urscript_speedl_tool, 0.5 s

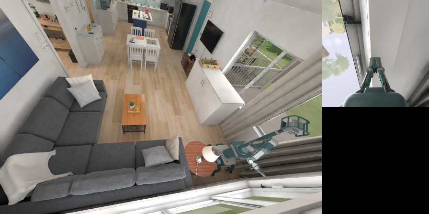R 1570 1344 128, 55 3 -83, 83 6 55, 0. Base. Camera 2464, 14 78 60, 98 -18 0

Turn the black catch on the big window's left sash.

speedl(in_tool([0.164, -0.087, 0.045, 0.59, -0.04, 0.12]), a=5)
rq_move(255)
set_base([0.000, 0.000, 0.000])
